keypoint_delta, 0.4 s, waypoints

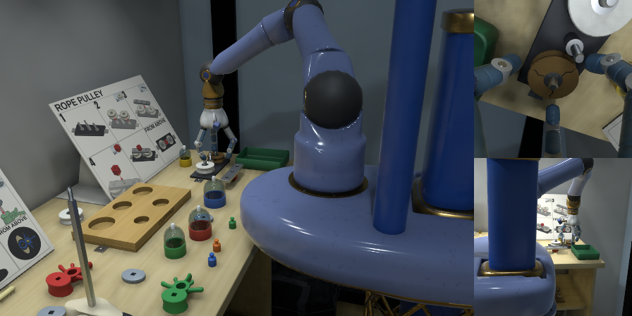R -82 454 1217, 0 100 0, -93 0 37, 72, tips 0 -45 147, 38 22 147, -38 22 146. Base. Camera 494, -1 36 93, 100 3 0

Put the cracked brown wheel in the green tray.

R500511500478500509522501491t500513500i490494500m511494500
